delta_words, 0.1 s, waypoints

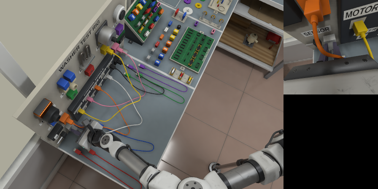R -200 1013 256, -72 57 39, 47 0 88, 16. Camera 1095, 8 92 39, 100 -9 0

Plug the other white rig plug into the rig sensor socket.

R right 1 tipright 1 open 10
